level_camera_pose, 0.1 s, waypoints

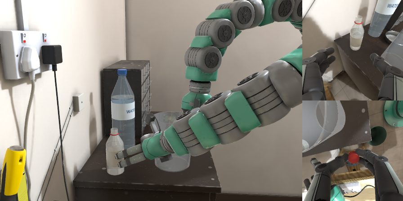R 126 302 741, -6 100 -3, 96 5 -29, 16, tips 0 -17 145, 12 14 146, -12 18 145. L -43 328 711, -58 51 63, 74 0 68, 88, tips 0 53 146, 12 -52 147, -12 -51 147. Camera 435, 0 23 97, 100 0 0
R532575435494600497596505471016t500500500i500500500m500500500 L489582428442551563574500568088t500500500i500500500m500500500

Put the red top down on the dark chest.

R540595439498600499594502467001t500525488i500483493m500477489 L497574417444554562574500567088t500501500m500499500
